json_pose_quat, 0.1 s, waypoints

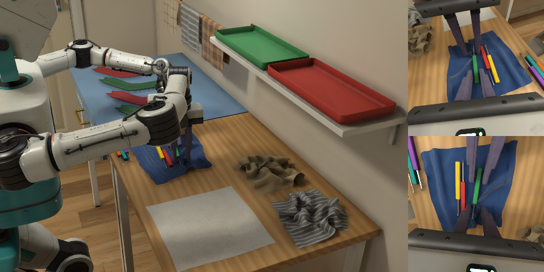R 496 -25 803, 0 0 -100, 98 -17 0, 30. L 505 62 801, -12 -70 -71, -98 17 0, 20. Base. Camera 96 -1138 1554, 34 80 -50, 92 -39 0
{"right": {"position": [0.496, -0.025, 0.803], "rotation": [0.000, 0.766, 0.642, 0.002], "gripper": 0.030}, "left": {"position": [0.505, 0.062, 0.801], "rotation": [0.292, 0.593, -0.708, 0.247], "gripper": 0.020}, "base": [0.000, 0.000, 0.000]}

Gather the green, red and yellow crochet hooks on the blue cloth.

{"right": {"position": [0.495, -0.025, 0.799]}, "left": {"rotation": [0.292, 0.593, -0.708, 0.248], "gripper": 0.013}}
